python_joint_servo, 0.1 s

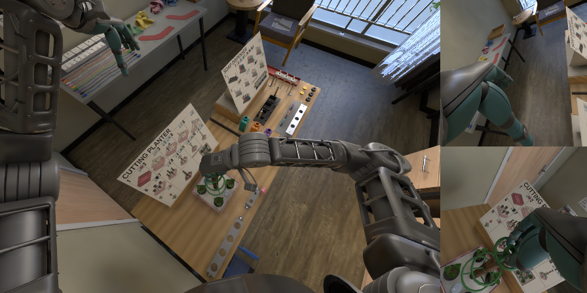R joints 58 44 -70 132 67 -66 7, 347 -9 372, 0 0 -100, 24 97 0, 15, tips 15 31 124, 24 61 125, 6 61 125, -10 42 56. L joints 79 26 -43 77 50 -94 22, 680 185 600, 0 0 -100, -98 18 0, 96, tips 15 12 123, 21 -106 124, 4 -106 125, -13 -107 122. Torso joints 554. Base. Head -10 66. Camera 219 -10 895, 40 -7 -91, -17 -99 0
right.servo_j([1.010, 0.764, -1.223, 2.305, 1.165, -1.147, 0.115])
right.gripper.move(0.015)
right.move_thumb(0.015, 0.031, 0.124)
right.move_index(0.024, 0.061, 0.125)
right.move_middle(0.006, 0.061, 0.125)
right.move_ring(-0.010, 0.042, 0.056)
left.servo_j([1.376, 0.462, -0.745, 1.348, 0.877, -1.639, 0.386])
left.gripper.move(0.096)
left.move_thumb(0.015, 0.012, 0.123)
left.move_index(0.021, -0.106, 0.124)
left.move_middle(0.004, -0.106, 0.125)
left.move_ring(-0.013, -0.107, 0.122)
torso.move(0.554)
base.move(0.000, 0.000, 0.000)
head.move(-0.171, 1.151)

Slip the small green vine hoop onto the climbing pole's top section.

right.servo_j([1.004, 0.766, -1.222, 2.306, 1.160, -1.142, 0.123])
right.gripper.move(0.001)
right.move_thumb(0.017, 0.046, 0.119)
right.move_index(0.022, 0.052, 0.122)
right.move_middle(0.006, 0.054, 0.122)
head.move(-0.168, 1.150)
